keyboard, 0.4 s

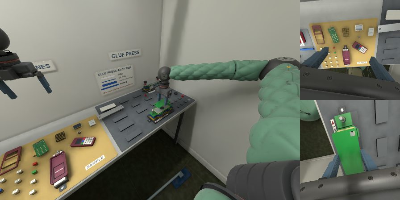R 90 432 578, 0 100 0, -64 0 77, 55. L -511 229 368, 0 100 0, 92 0 38, 110. Base. Camera 551, 0 59 81, 100 0 0

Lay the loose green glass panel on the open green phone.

R> f18 x3
